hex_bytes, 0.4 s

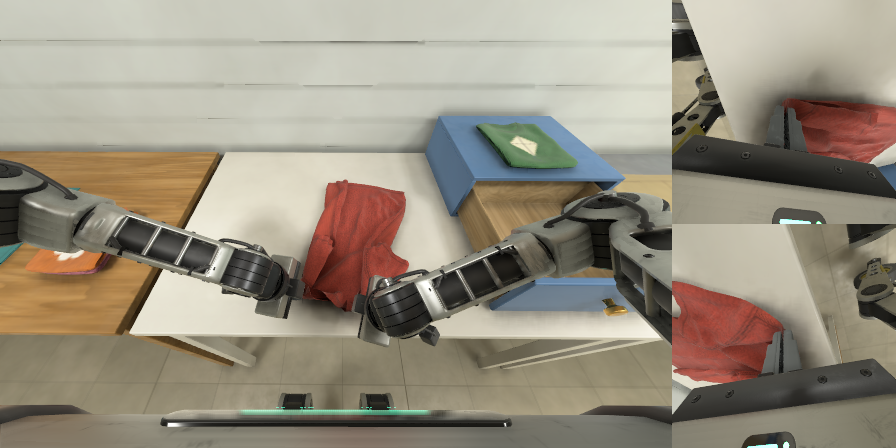R 68 509 160, -10 95 29, -25 26 -93, 2. L -90 510 197, 21 95 21, 18 -25 95, 3. Base. Head 0 52. Camera 1327, 0 78 62, 100 0 0

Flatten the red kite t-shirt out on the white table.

7EC88985280F828822FC583778584A8057FA828FC3800800800800800
